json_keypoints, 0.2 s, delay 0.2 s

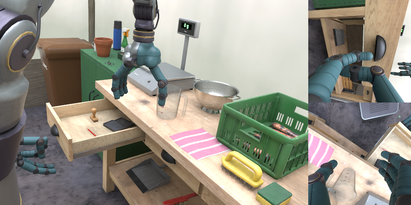R 618 -352 307, 0 -1 -100, 18 98 -1, 162, tips 0 -100 232, 37 90 235, 0 90 235, -37 90 235. L 572 60 -23, 70 -70 -17, 12 -12 98, 45, tips 0 -43 180, 37 26 198, 0 -117 235, -37 -117 235. Camera -371 -576 724, 90 15 -40, 20 -98 9
{"right": {"points": [617.2, -350.5, 427.4, 601.5, -441.4, 308.3, 633.8, -262.3, 306.5], "thumb": [0.0, -100.3, 232.3], "index": [36.8, 90.0, 234.5], "middle": [0.0, 90.0, 234.5], "ring": [-36.8, 90.0, 234.5]}, "left": {"points": [488.4, 143.7, -2.0, 576.1, 56.4, 9.3, 568.1, 64.2, -54.7], "thumb": [0.0, -43.4, 179.9], "index": [36.8, 26.0, 197.8], "middle": [0.0, -116.8, 234.5], "ring": [-36.8, -116.8, 234.5]}}

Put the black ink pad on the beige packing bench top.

{"right": {"points": [670.8, -279.9, 381.4, 650.9, -355.9, 261.6, 696.9, -206.2, 261.3], "thumb": [0.0, -85.9, 231.3], "index": [36.9, 77.9, 234.5], "middle": [0.0, 77.9, 234.5], "ring": [-36.9, 77.9, 234.5]}, "left": {"points": [444.3, 188.7, -2.4, 532.1, 101.3, 8.7, 523.9, 109.3, -55.5], "thumb": [0.0, -42.9, 179.9], "index": [36.9, 26.6, 197.3], "middle": [0.0, -116.9, 234.5], "ring": [-36.8, -116.9, 234.5]}}
